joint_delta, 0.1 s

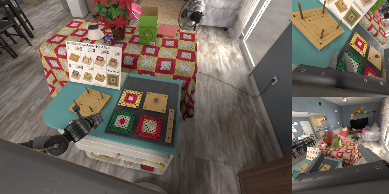R joints -1 63 50 131 -57 6 -88, 466 -423 1402, 86 50 -7, 51 -86 6, 110. L joints -3 56 -50 121 32 -53 -108, 433 381 920, 75 11 -65, 39 -87 30, 19. Torso joints 895. Base. Camera 122 21 1584, 59 17 -79, 27 -96 0

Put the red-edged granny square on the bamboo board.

R500500500500500500499500 L480406501516613480426500 B500500500
